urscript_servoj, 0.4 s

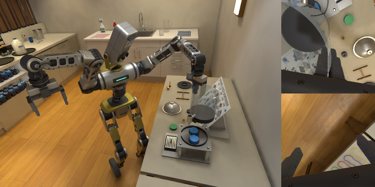R joints 142 -13 97 79 41 104 105, 346 -429 515, 0 0 -100, -10 100 0, 110. L joints -37 137 38 83 -53 86 -64, 473 325 366, 0 -1 -100, -100 -8 0, 4. Torso joints 418. Base. Camera 1064 -352 941, -74 38 -55, 50 86 -8
servoj([2.4730, -0.2237, 1.6981, 1.3802, 0.7152, 1.8088, 1.8388]) # right
rq_move(0) # right
servoj([-0.6474, 2.3919, 0.6631, 1.4467, -0.9233, 1.5046, -1.1193]) # left
rq_move(245) # left
set_torso([0.418])
set_base([0.000, 0.000, 0.0000])

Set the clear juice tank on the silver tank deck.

servoj([2.4741, -0.2234, 1.6976, 1.3823, 0.7146, 1.8077, 1.8368]) # right
servoj([-0.6906, 2.4101, 0.6894, 1.4265, -0.9329, 1.4764, -1.2169]) # left
rq_move(255) # left
